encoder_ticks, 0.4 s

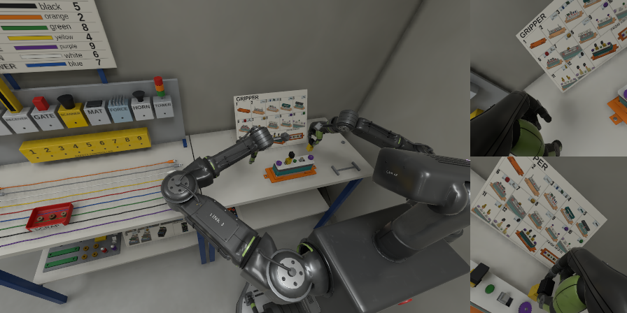R joints 85 48 -71 105 59 -85 55, 545 -205 177, 0 -1 -100, 100 -2 0, 10, tips 15 29 124, 15 64 125, 6 45 63, -10 43 56, -22 41 51. L joints 96 40 -85 110 63 -84 71, 514 121 178, -1 -1 -100, -100 0 1, 19, tips 16 -23 124, 15 -71 126, 7 -43 74, -10 -40 66, -21 -40 59. Torso joints 351. Base. Camera -38 390 815, 65 -24 -72, -28 -96 7
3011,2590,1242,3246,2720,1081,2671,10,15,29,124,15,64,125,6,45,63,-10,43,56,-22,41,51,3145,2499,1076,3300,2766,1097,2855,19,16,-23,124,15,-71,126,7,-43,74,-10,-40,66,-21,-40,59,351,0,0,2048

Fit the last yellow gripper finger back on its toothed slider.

3009,2579,1229,3307,2711,1053,2737,0,16,39,121,16,54,122,6,45,63,-10,43,56,-21,41,51,3141,2500,1074,3301,2761,1100,2857,20,15,-23,124,15,-71,126,7,-43,74,-10,-40,66,-22,-40,59,355,0,0,2048
